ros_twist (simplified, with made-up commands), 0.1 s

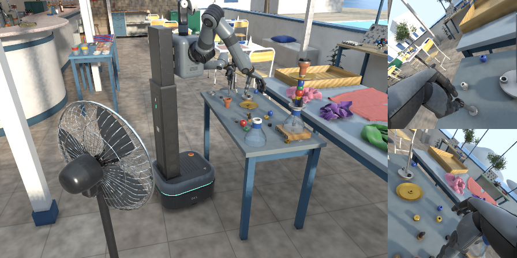R 353 -362 933, 0 0 -100, 100 0 0, 96, tips 17 -13 122, 29 106 123, 6 107 125, -18 107 121. L 535 156 836, 0 0 -100, -86 -51 0, 8, tips 17 -32 123, 24 -57 125, 6 -57 124, -13 -40 67. Base. Camera -741 -1641 1492, 41 79 -45, 88 -47 -1

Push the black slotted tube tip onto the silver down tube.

right_twist: {linear: {x: 0.000, y: 0.000, z: 0.000}, angular: {x: 0.00, y: 0.00, z: 0.00}}
right_gripper: {position: 0.096}
right_thumb: {thumb_x: 0.000, thumb_y: 0.000, thumb_z: 0.000}
right_index: {index_x: 0.000, index_y: 0.000, index_z: 0.000}
right_middle: {middle_x: 0.000, middle_y: 0.000, middle_z: 0.000}
right_ring: {ring_x: 0.000, ring_y: 0.000, ring_z: 0.000}
left_twist: {linear: {x: 0.000, y: 0.000, z: 0.000}, angular: {x: 0.00, y: 0.00, z: 0.00}}
left_gripper: {position: 0.005}
left_thumb: {thumb_x: 0.000, thumb_y: -0.010, thumb_z: 0.000}
left_index: {index_x: 0.000, index_y: 0.000, index_z: 0.000}
left_middle: {middle_x: 0.000, middle_y: 0.000, middle_z: 0.000}
left_ring: {ring_x: 0.000, ring_y: 0.000, ring_z: 0.000}
cmd_vel: {linear: {x: 0.000, y: 0.000}, angular: {z: 0.00}}
